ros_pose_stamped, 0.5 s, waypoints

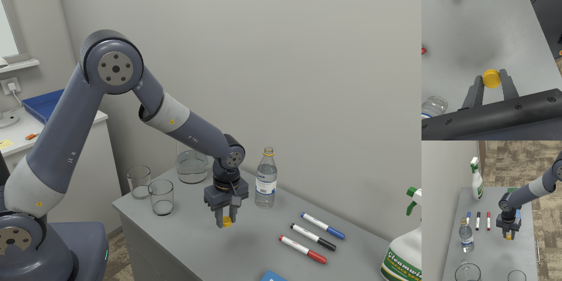R 488 176 84, -1 0 -100, -89 -46 1, 31. Camera 441 -453 704, 1 87 -50, 100 -3 -2
pose: {position: {x: 0.4881, y: 0.1761, z: 0.0844}, orientation: {x: 0.854, y: -0.520, z: -0.002, w: 0.003}}
gripper: {position: 0.0308}

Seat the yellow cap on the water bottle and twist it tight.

pose: {position: {x: 0.5199, y: 0.2165, z: 0.2003}, orientation: {x: 0.964, y: -0.265, z: 0.001, w: 0.001}}
gripper: {position: 0.0201}
